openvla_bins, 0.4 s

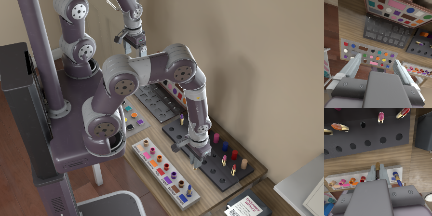R 125 202 1446, 0 70 71, 58 58 -57, 13. L -112 -216 1638, 1 70 71, 64 54 -55, 94. Base. Camera 1260, -1 -71 -71

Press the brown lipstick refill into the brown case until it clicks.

95 153 104 128 128 128 0 128 128 128 128 128 128 255 128 128 128
